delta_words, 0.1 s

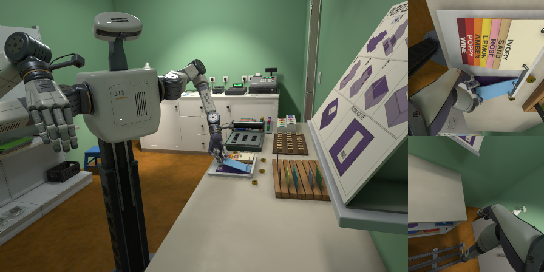R -330 176 596, 0 100 0, 64 0 -77, 96, tips 15 -12 123, 21 106 124, 4 106 125, -13 107 122, -28 104 102. L 81 493 1228, 32 25 -91, 28 -94 -16, 13, tips 15 -33 124, 24 -61 125, 6 -61 125, -10 -40 59, -22 -40 54. Base. Camera 559, -1 29 96, 100 5 0

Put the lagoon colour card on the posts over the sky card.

R right 0 L left 18 up 2 away 10 open 1t500500500i500501499m500500500r500499505l500501504
